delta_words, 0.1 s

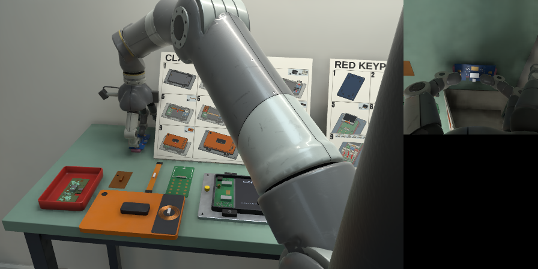R -176 453 848, 0 100 0, 9 0 100, 38, tips 0 -31 158, 30 125 157, 0 30 160, -30 123 159. Base. Camera 476, 1 46 89, 100 -2 0

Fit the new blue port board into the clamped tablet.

R down 5 tipaway 0 open 1t500500500i500500500m500500500r500502498 B500500500
